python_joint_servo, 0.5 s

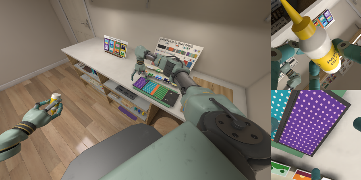R joints 74 36 -74 51 109 -105 22, 627 -372 69, 0 -1 -100, 91 42 0, 124, tips 0 -70 146, 61 35 147, -61 35 147. L joints 55 68 -77 126 6 -31 -22, 541 207 191, 81 -51 -29, 58 78 25, 34, tips 0 35 147, 19 -9 145, -15 -12 144. Torso joints 420. Base. Head -29 49. Camera 95 -37 612, 58 -32 -75, -48 -88 0
right.servo_j([1.300, 0.624, -1.286, 0.883, 1.894, -1.838, 0.385])
right.gripper.move(0.124)
right.move_thumb(0.000, -0.070, 0.146)
right.move_index(0.061, 0.035, 0.147)
right.move_middle(-0.061, 0.035, 0.147)
left.servo_j([0.960, 1.186, -1.352, 2.202, 0.111, -0.549, -0.385])
left.gripper.move(0.034)
left.move_thumb(0.000, 0.035, 0.147)
left.move_index(0.019, -0.009, 0.145)
left.move_middle(-0.015, -0.012, 0.144)
torso.move(0.420)
base.move(0.000, 0.000, 0.000)
head.move(-0.498, 0.850)

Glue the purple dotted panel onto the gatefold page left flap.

right.servo_j([1.334, 0.634, -1.285, 0.904, 1.932, -1.895, 0.423])
right.gripper.move(0.125)
left.gripper.move(0.019)
left.move_thumb(0.000, 0.010, 0.138)
left.move_index(0.015, 0.001, 0.141)
left.move_middle(-0.010, 0.006, 0.138)
